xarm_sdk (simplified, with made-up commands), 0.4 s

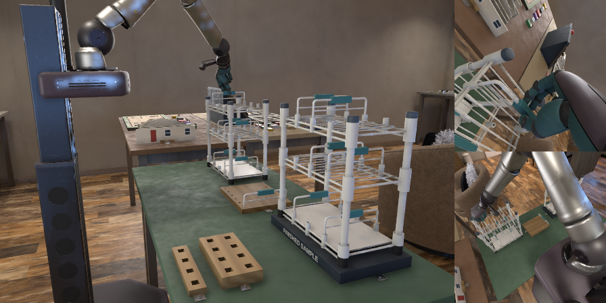R 618 289 376, 43 3 -90, -5 100 1, 13, tips 15 31 124, 24 59 125, 7 60 125, -10 40 64, -21 40 57. Base. Camera 83 -1282 481, 31 92 -23, 95 -32 -1
arm.set_servo_cartesian([617.5, 289.2, 376.1, 179.3, 25.5, -177.4])
arm.set_gripper_position(118)
arm.move_thumb(15.0, 31.2, 124.5)
arm.move_index(24.3, 59.3, 125.1)
arm.move_middle(6.8, 59.7, 124.8)
arm.move_ring(-9.6, 40.4, 64.2)
arm.move_little(-21.2, 39.6, 57.3)
base.move(0.0, 0.0, 0.0)

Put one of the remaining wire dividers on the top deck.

arm.set_servo_cartesian([617.5, 289.1, 376.1, 179.3, 25.5, -177.4])
arm.set_gripper_position(153)
arm.move_thumb(14.9, 28.0, 124.5)
arm.move_index(24.3, 60.3, 125.1)
arm.move_middle(6.8, 60.7, 124.8)
arm.move_ring(-9.7, 40.8, 65.0)
arm.move_little(-21.5, 39.5, 58.0)
base.move(-0.1, -0.1, 0.0)
